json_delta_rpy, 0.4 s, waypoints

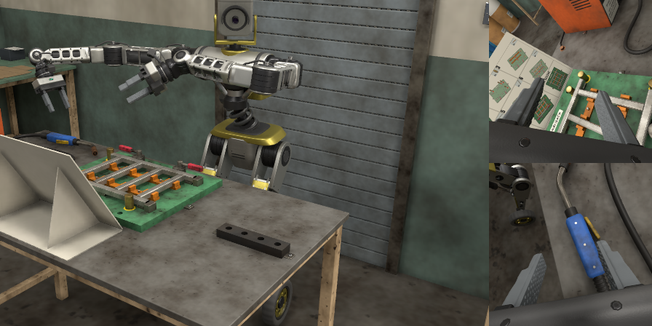R 326 -617 137, 6 50 -86, 99 -12 0, 62. L 470 -148 285, 62 -64 -45, -69 -17 -71, 62. Base. Camera 1793 997 726, -82 -44 -36, -48 88 2

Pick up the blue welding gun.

{"right": {"position": {"x": 0.2, "y": 0.1, "z": 0.1}}, "left": {"position": {"x": 0.5, "y": 0.2, "z": -0.1}}, "base": {"forward": 43.7, "left": -0.8, "turn_left": -2.2}}
